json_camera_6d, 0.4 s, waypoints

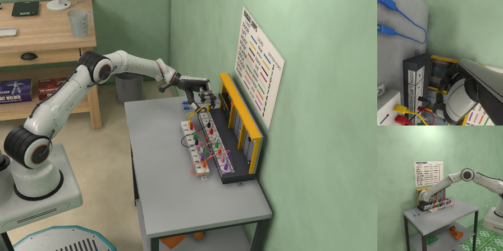R 92 -66 1810, 46 87 -20, 84 -35 40, 0, tips 25 51 154, 28 79 156, 10 64 89, -15 61 79, -31 60 72. Base. Camera 2033, 4 -76 -65
{"arm": {"position": [0.092, -0.066, 1.810], "rotation": [-0.279, 0.355, 0.892, 0.844, -0.353, 0.404], "gripper": 0.000, "thumb": [0.025, 0.051, 0.154], "index": [0.028, 0.079, 0.156], "middle": [0.010, 0.064, 0.089], "ring": [-0.015, 0.061, 0.079], "little": [-0.031, 0.060, 0.072]}, "base": [0.000, 0.000, 0.000]}

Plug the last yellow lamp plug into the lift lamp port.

{"arm": {"position": [0.092, -0.065, 1.811], "rotation": [-0.279, 0.356, 0.892, 0.843, -0.355, 0.405], "gripper": 0.000, "thumb": [0.027, 0.056, 0.152], "index": [0.027, 0.074, 0.153], "middle": [0.010, 0.065, 0.088], "ring": [-0.015, 0.061, 0.079], "little": [-0.031, 0.060, 0.071]}, "base": [0.000, 0.000, 0.000]}
